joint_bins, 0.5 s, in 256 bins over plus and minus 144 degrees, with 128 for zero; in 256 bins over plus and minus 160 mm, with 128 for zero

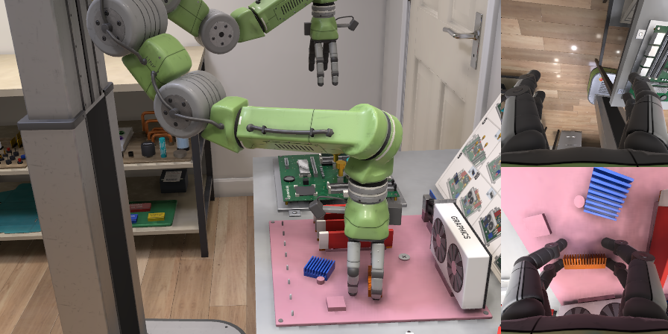R joints 22 2 25 66 142 114 37, 475 -352 15, 1 0 -100, 11 99 0, 50, tips 18 -33 147, 18 33 146, -18 41 147, -18 -41 147. L joints 24 -11 50 79 73 -163 147, 435 356 169, 0 0 -100, 13 -99 0, 126, tips 18 74 147, 18 -74 147, -18 -74 147, -18 74 147. Torso joints 784. Base. Camera 368 -1186 588, -8 91 -41, 100 7 -4

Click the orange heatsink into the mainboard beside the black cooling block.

128 127 130 129 126 131 126 102 128 128 128 128 128 128 128 123 127 128 133 126 128 128 128 128 128 128 128 255 128 128 128 128 128 128 128 128 128 128 128 128 128 128 128 128
